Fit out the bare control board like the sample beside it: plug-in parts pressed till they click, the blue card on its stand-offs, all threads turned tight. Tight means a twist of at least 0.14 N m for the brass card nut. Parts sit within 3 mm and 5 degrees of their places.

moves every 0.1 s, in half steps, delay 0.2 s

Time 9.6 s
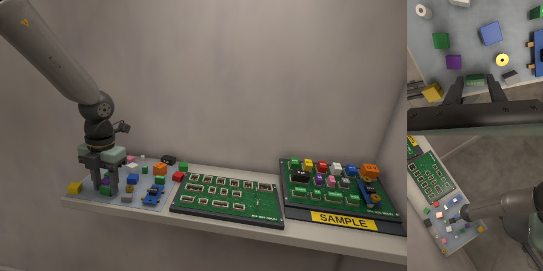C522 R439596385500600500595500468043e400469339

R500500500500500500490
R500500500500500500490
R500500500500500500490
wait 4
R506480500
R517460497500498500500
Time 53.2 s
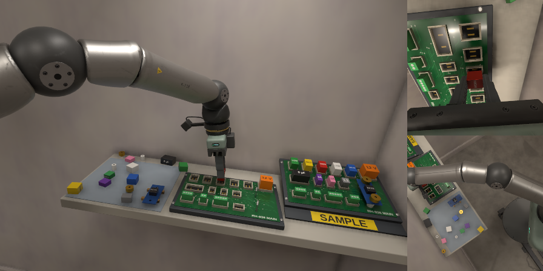C522 R518588400517599497517500599026e442509343

R500510500501500501500
R501520501
R501530501500500503500
R500536500
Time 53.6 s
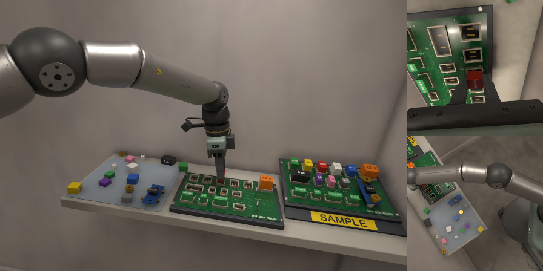C522 R518590400516599498517500599026e443509343

R500544500
R500550500
R500550500
R500546500
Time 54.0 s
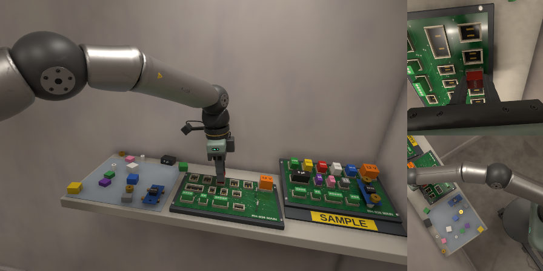C522 R518591400517599498517499598026e443511343

hold
hold
R500522500
R500502500
R500498500
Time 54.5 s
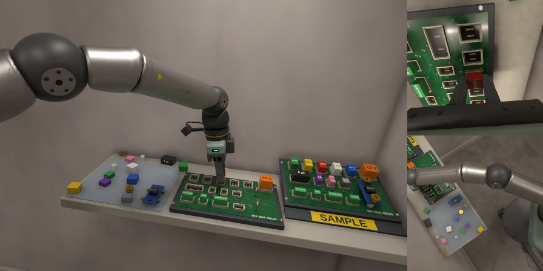C522 R518592400517599498517499599026e443511343

hold
R500498500500500500500
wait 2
R500498500500500500510
R500498500500500500507
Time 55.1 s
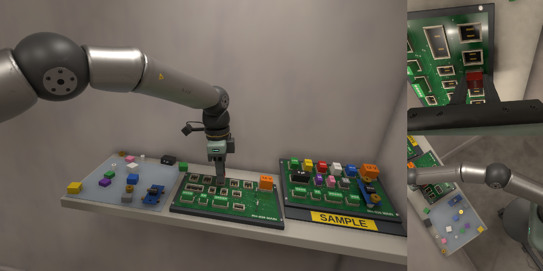C522 R518592400516599497517500599026e443511343

R500496500
R500480500
R497458503500502500500
R489444508504512501500
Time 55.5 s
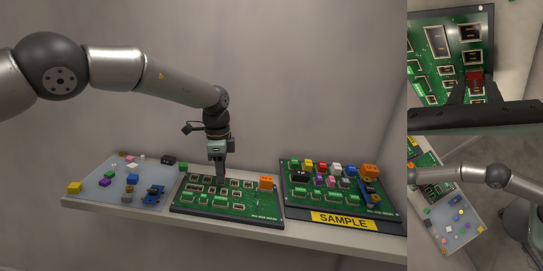C522 R518591400516599497517500599033e443511343

R476446518510526504500
R457464533515548510500
R441484546520568514503
R434496553521576516500
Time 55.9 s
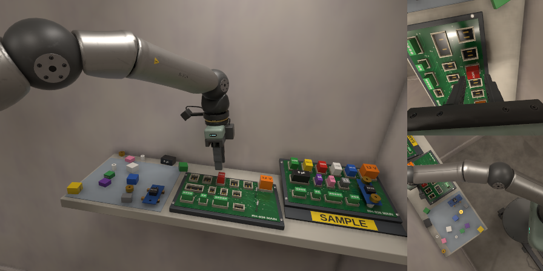C522 R515580402515599500527496596033e441506342

R433498551520576517500
R433502551517576520500
R434504550515574521500
R446520542512564521500
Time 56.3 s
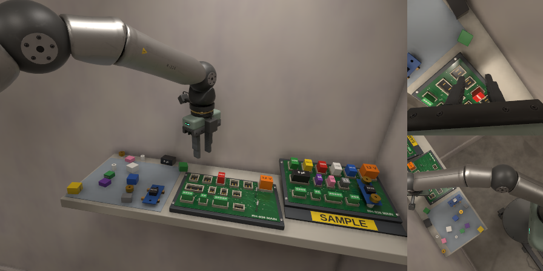C522 R501578413505599510574490566036e436500345

R460534533508548517500
R477540519504526510500
R490534507503510503500
R500520500
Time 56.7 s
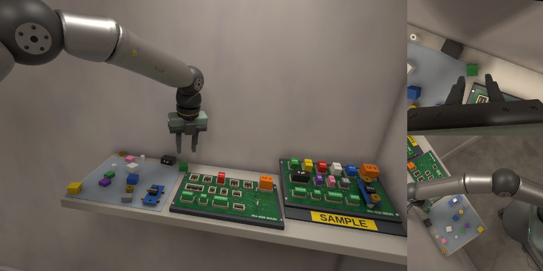C522 R489582422497598518597499523036e433499347

hold
hold
hold
R501512499501502501500
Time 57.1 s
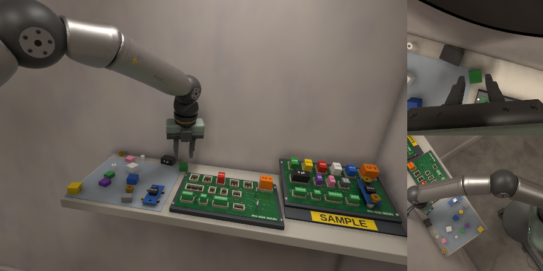C522 R488587423497598519598500518036e433500348

R500526497
R499536499501502501500
R499534501
R500530500
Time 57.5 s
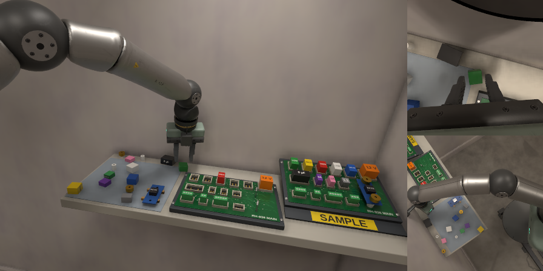C522 R488591423496598520598500517036e434501348

R500524500
R500514500
hold
hold
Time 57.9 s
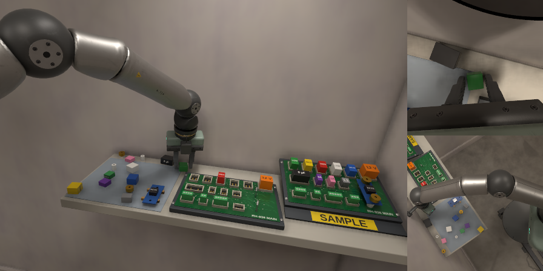C522 R488597423496598521599500517036e435503349

R500500500500500500463
hold
hold
R500500500
hold
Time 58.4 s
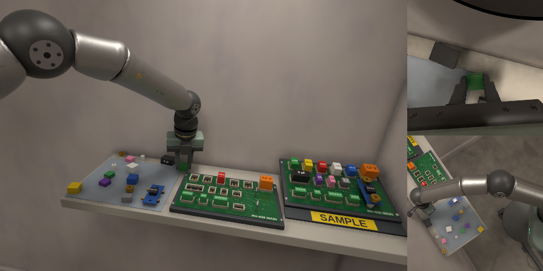C522 R488597423496598521599500517027e435504349

hold
R496478499499502499500
R487460496499506499500
R458462485499518499500
R428476475497530500500
R410488470496538501500
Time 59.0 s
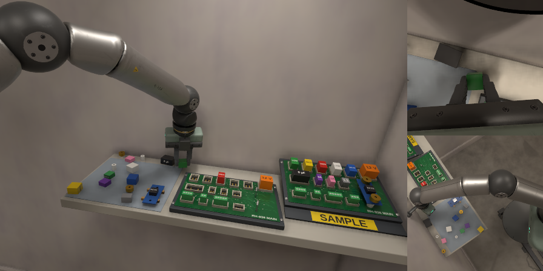C522 R487593423497598520599500515027e433500348

R411502469496538501500
R441518479496526501500
R472526491497512500500
R493520498
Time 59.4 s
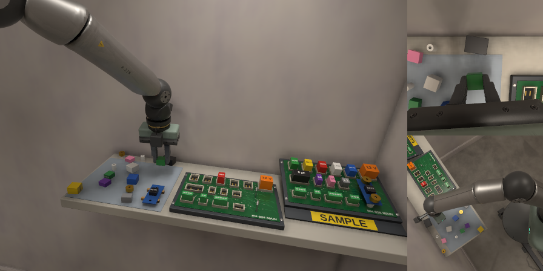C522 R469590416502598518599500488027e420484345

R497506500
hold
hold
R500514500508500500500
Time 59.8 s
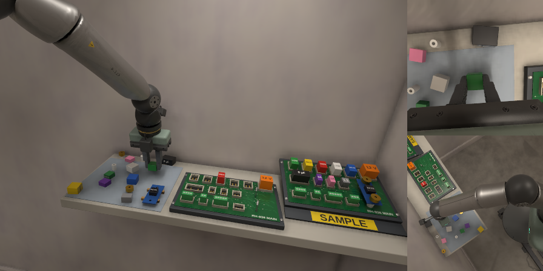C522 R465594415503599517599500483027e418484347

R500526500513500499500
R501520499
R500506500503500500500
hold
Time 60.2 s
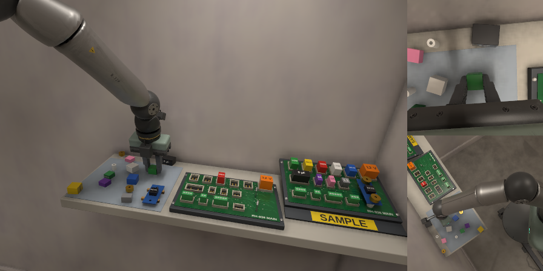C522 R465597415504598522599500483027e420484345

hold
R499502501500500500510
hold
hold
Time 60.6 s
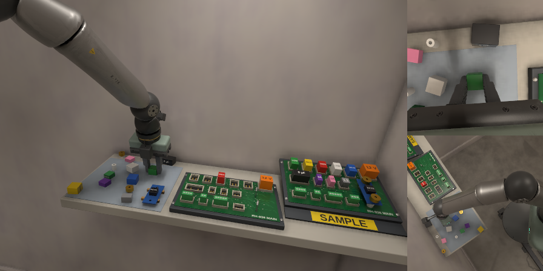C522 R465597415504597523599500483027e420484345

hold
R500488500
R500470500
R501456499499488501500
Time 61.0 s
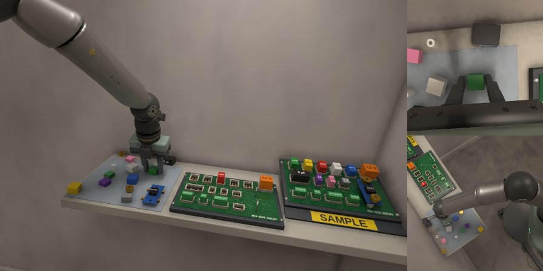C522 R465598415504597523599500483037e420484345

R501456499496466501500
R503466500496448501500
R503484500494432503500
R503496500497424506500
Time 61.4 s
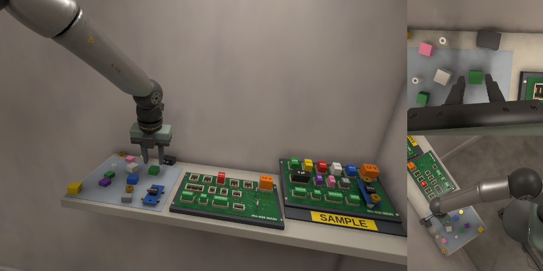C522 R465588415499598521600501501037e420482342

R503500500500424506500
R501498499503424506500
R501500499506424509500
R503500500508424511500
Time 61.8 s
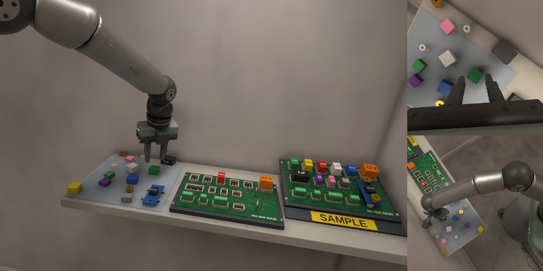C522 R466587415485598515584504555037e429488339

R503498500511424512500
R501498499513432510500
R501500499513444510500
R500500500510462507500
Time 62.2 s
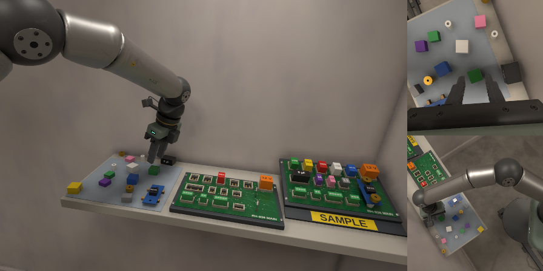C522 R466587415472595509545505589037e437498339

hold
hold
hold
R500502500500500500500
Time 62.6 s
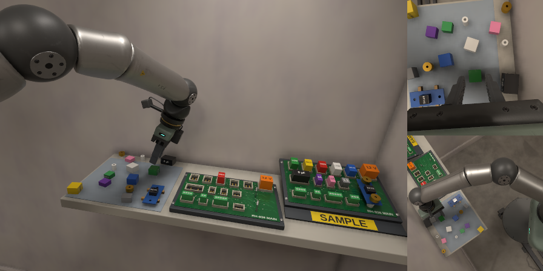C522 R466586415465593507517500599037e441503339

R500500500
R500508500
R501520499500502500500
R501532499
R501536499
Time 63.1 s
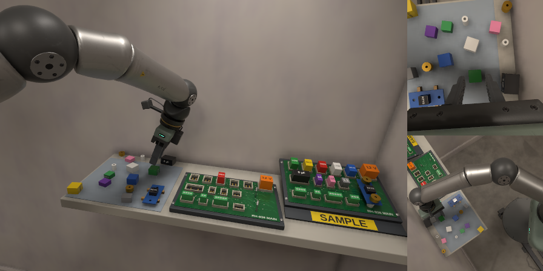C522 R466588415465593507517500598037e441503339

R500534500
R500528500
R500518500
R500508500
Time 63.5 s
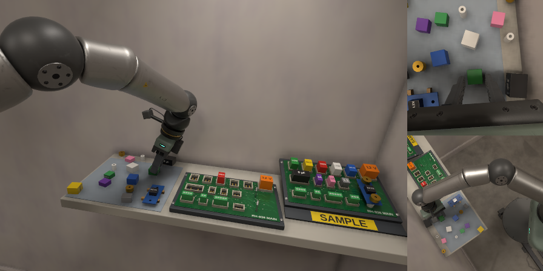C522 R467595415464593507518500598037e443506339

hold
R500500500
R500500500500500500463
hold
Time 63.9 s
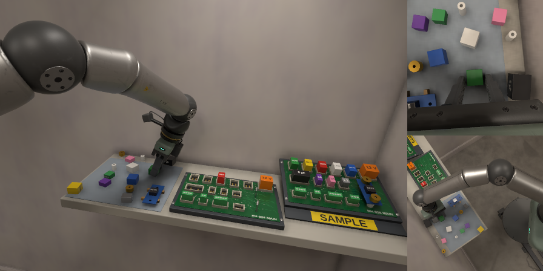C522 R467597415464593507518500598037e443508340

hold
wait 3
R500478500499506501500
R499460501496516504500
R497462503493540510500
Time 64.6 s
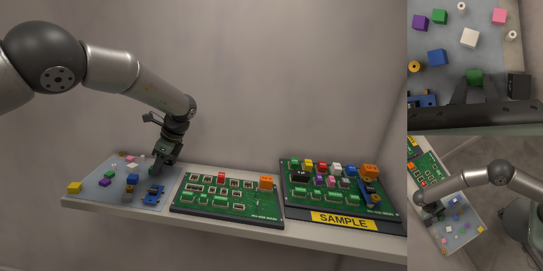C522 R467597415464593507518500598026e443508340

R497474506487562518500
R499484504483572522500
R496494507480574525500
R496498507480574528500
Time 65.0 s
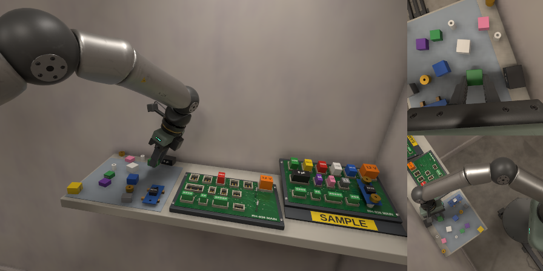C522 R466589415460591512546508589026e442504338

R496498507477574531500
R496498504474574534500
R494498506473570535500
R497498506472568538500
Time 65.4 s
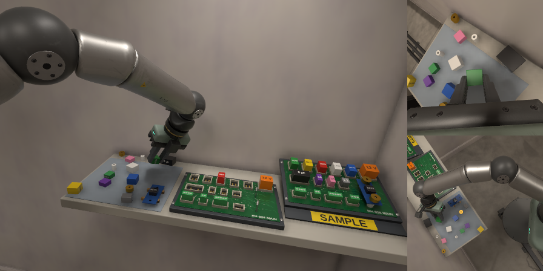C522 R465588417452584523582534547026e442504337

R497498506471566539500
R494498506468564542500
R494498506467562543500
R497498506467560546500
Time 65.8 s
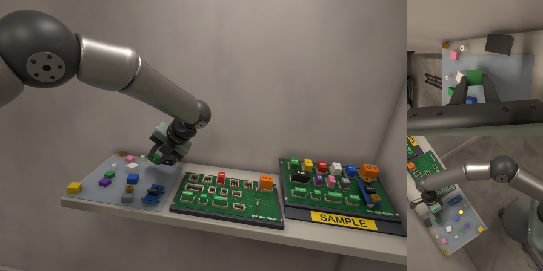C522 R465588418444575534578562491026e443505337

R497496506465558548500
R497498506462556550500
R496498507461554552500
R497498506460550553500
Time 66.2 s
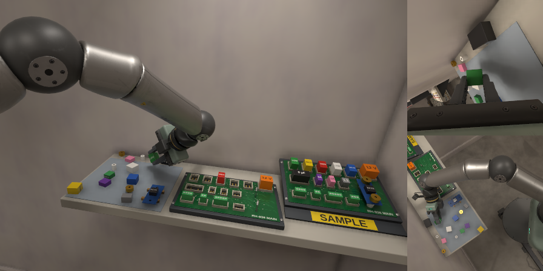C522 R464587419437565544538574444026e444507337

R494498506461548555500
R496498507459546556500
R497498506457542559500
R497500506457538559500
